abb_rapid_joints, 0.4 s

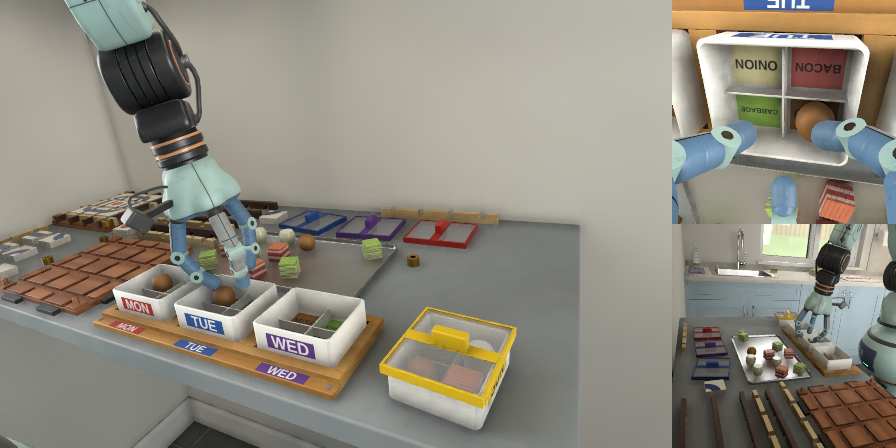R joints -21 11 138 -35 23 -22, 312 80 920, 13 -14 -98, 25 96 -11, 41, tips 0 -29 147, 25 15 146, -24 14 146. Torso joints 279. Base. Camera 63 -368 1146, 66 67 -34, 68 -73 -11
MoveAbsJ [-21.3,11.1,138.4,-35.2,23.2,-22.2], vmax, fine, tool0;
g_MoveTo 40.8;
Set_thumb [0.0,-28.9,146.9];
Set_index [24.7,14.7,146.3];
Set_middle [-24.0,13.6,146.1];
Set_torso [279.3];
Set_base [0.0,0.0,0.0];

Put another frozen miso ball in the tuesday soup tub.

MoveAbsJ [-21.4,11.3,138.5,-37.0,23.0,-20.3], vmax, fine, tool0;
Set_thumb [0.0,-29.4,146.9];
Set_index [24.7,14.8,146.3];
Set_middle [-24.0,13.5,146.0];
